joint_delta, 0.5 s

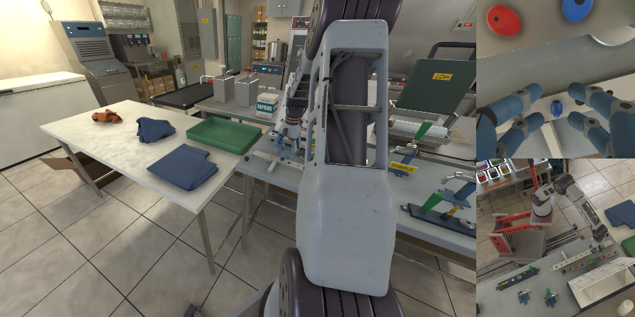R joints 40 37 94 1 49 125, 741 -387 932, 1 1 -100, -97 -25 -1, 27, tips 18 -22 147, 18 21 147, -18 21 146, -18 -21 147. Torso joints 403. Base. Head -31 37. Camera 289 145 1389, 69 -41 -60, -52 -86 0

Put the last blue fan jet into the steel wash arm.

R498519511494467507493t500505500i500495500m500495500r500505500 B500500500
